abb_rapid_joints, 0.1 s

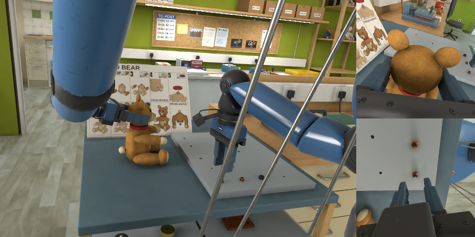R joints -8 -12 118 0 -106 103, 354 -177 75, 0 0 -100, -100 8 0, 32. L joints -4 33 45 74 -83 79, 606 -33 152, -1 -96 -30, -100 1 0, 81. Torso joints 744. Base. Camera -154 304 417, 80 -51 -31, -51 -85 8
T_ROB_R: MoveAbsJ [-8.0,-12.1,118.3,-0.1,-105.9,102.7], vmax, fine, tool0;
T_ROB_R: g_MoveTo 31.8;
T_ROB_L: MoveAbsJ [-3.8,32.8,44.7,73.8,-83.3,78.8], vmax, fine, tool0;
T_ROB_L: g_MoveTo 81.3;
Set_torso [744.2];
Set_base [0.0,0.0,0.0];

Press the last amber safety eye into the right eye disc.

T_ROB_R: MoveAbsJ [-8.1,-12.5,115.5,-0.2,-102.8,102.6], vmax, fine, tool0;
T_ROB_L: MoveAbsJ [-3.8,32.7,44.8,73.9,-83.4,78.9], vmax, fine, tool0;
T_ROB_L: g_MoveTo 71.5;
Set_base [0.0,-0.1,0.0];
